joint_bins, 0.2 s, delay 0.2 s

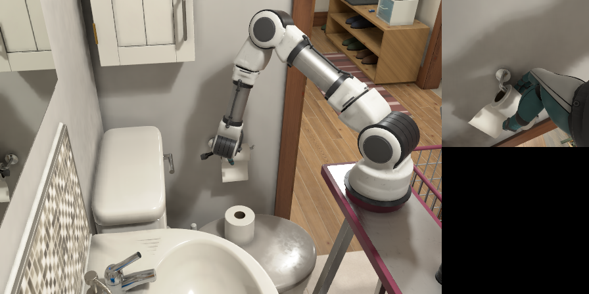R joints 51 56 19 118 70 -73 -31, 605 -539 742, -28 -35 -89, -1 -93 37, 78, tips 15 0 124, 21 93 126, 4 93 125, -13 94 122. Camera 825 758 1634, -12 -82 -55, -99 14 0

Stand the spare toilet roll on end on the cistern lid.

126 129 135 147 130 120 177 207 128 128 128 128 128 128 128 128 128 128 128 128
